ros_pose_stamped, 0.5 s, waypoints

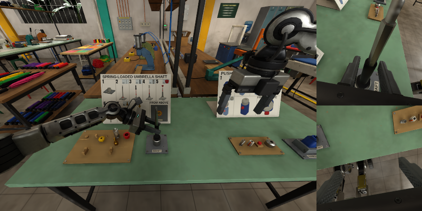R 393 -261 289, 0 0 -100, 0 -100 0, 110. L 472 -4 125, 0 -87 -49, -100 0 0, 36. Base. Camera 127 -2 505, 80 -1 -59, -2 -100 0
right_pose: {position: {x: 0.3931, y: -0.2608, z: 0.2888}, orientation: {x: -1.000, y: 0.000, z: 0.000, w: 0.000}}
right_gripper: {position: 0.1100}
left_pose: {position: {x: 0.4715, y: -0.0042, z: 0.1250}, orientation: {x: 0.611, y: -0.612, z: 0.354, w: 0.356}}
left_gripper: {position: 0.0357}
base: {forward: 0.0000, left: 0.0000, turn_left: 0.000}

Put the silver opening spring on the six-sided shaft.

right_pose: {position: {x: 0.3934, y: -0.2602, z: 0.2890}, orientation: {x: -1.000, y: 0.000, z: 0.000, w: 0.000}}
left_pose: {position: {x: 0.4724, y: 0.0457, z: 0.1350}, orientation: {x: 0.613, y: -0.613, z: 0.352, w: 0.353}}
left_gripper: {position: 0.0387}
